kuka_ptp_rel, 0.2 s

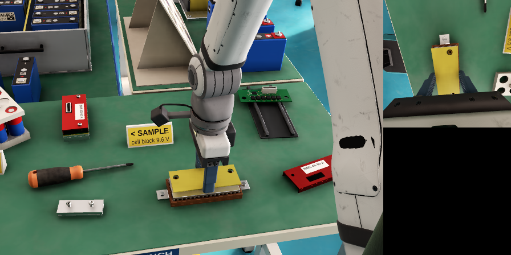R joints -18 34 122 0 23 98, 479 135 47, 1 0 -100, 99 17 1, 53. Torso joints 512. Camera -110 209 630, 78 -6 -62, -4 -100 5

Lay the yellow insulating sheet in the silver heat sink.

PTP_REL {A1 0.06, A2 0.83, A3 -0.07, A4 0.08, A5 -0.75, A6 -0.14}
GRIP(50.4)
